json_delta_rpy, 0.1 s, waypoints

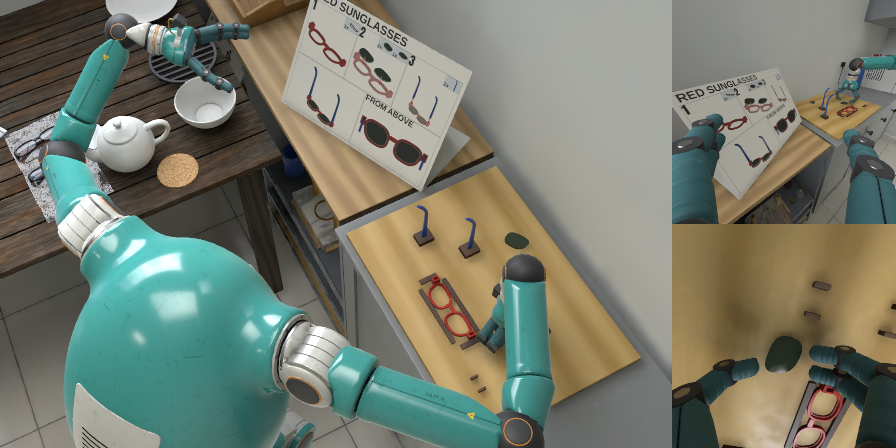R 390 -453 830, 0 -1 -100, -97 25 0, 48, tips 0 -33 130, 12 32 131, -12 32 131. L 541 274 1068, 38 -90 -20, -93 -37 -5, 126, tips 0 75 145, 12 -74 147, -12 -74 147. Base. Camera -317 -563 2322, 43 30 -85, 53 -85 -3

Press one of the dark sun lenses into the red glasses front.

{"right": {"position": {"x": 0.1, "y": 0.1, "z": -16.9}, "rotation": {"roll": 0.0, "pitch": -0.1, "yaw": 0.0}, "thumb": {"thumb_x": 0.0, "thumb_y": 1.0, "thumb_z": 0.0}, "index": {"index_x": 0.0, "index_y": 0.4, "index_z": 0.1}, "middle": {"middle_x": 0.0, "middle_y": 0.4, "middle_z": 0.1}}, "left": {"position": {"x": -0.3, "y": 0.0, "z": -0.6}}, "base": {"forward": 0.3, "left": -0.1, "turn_left": 0.0}}
